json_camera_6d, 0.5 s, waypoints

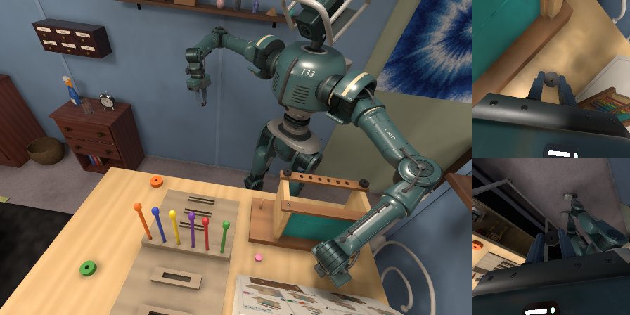R -164 -268 1046, 7 80 59, 60 -51 62, 29. L 296 356 688, 30 55 78, 43 65 -63, 27. Base. Camera 719, 9 -72 -69
{"right": {"position": [-0.164, -0.268, 1.046], "rotation": [-0.800, -0.307, 0.515, 0.595, -0.513, 0.619], "gripper": 0.029}, "left": {"position": [0.296, 0.356, 0.688], "rotation": [0.853, -0.521, 0.039, 0.427, 0.652, -0.626], "gripper": 0.027}, "base": [0.000, 0.000, 0.000]}

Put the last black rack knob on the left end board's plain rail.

{"right": {"position": [-0.164, -0.268, 1.045], "rotation": [-0.800, -0.307, 0.515, 0.595, -0.513, 0.619], "gripper": 0.000}, "left": {"position": [0.291, 0.336, 0.664], "rotation": [0.889, -0.458, -0.024, 0.332, 0.679, -0.655], "gripper": 0.000}, "base": [0.000, 0.000, 0.000]}
